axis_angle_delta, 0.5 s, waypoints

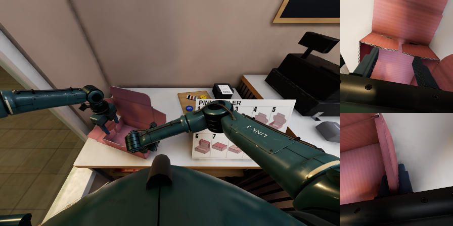R 413 69 21, 45 -19 -87, -40 -92 -1, 10. L 483 277 90, -2 0 -100, 93 -38 -2, 65. Base. Head -4 47. Camera 108 -5 574, 68 -4 -73, -6 -100 0

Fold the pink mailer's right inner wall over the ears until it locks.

right position: -0.1 -1.4 -0.5; rotation: -0.47 -0.88 -0.07 2.8; gripper: 0.9
left position: 2.0 5.5 1.1; rotation: 0.01 0.01 1.00 31.9; gripper: 0.3
base: 0.0 0.0 0.0
